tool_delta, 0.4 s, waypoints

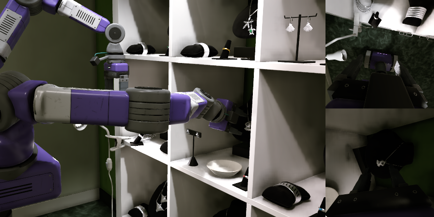R 256 256 1118, 68 40 61, 29 -92 27, 52. L -165 188 1219, 0 100 0, 58 0 -81, 94. Camera 391, 0 18 98, 100 -1 0

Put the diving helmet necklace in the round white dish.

R501507558516502499500 L500500500
